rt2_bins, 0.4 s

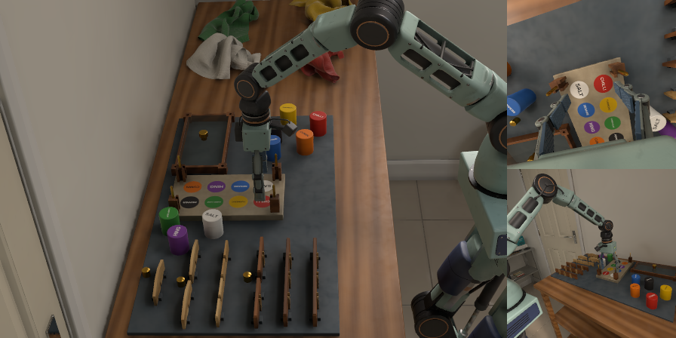R 552 -193 68, 0 0 -100, 10 100 0, 99. Base. Camera 548 1333 1261, 1 -80 -60, -100 4 -7

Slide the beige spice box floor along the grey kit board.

0 110 130 120 128 128 128 72 128 128 128
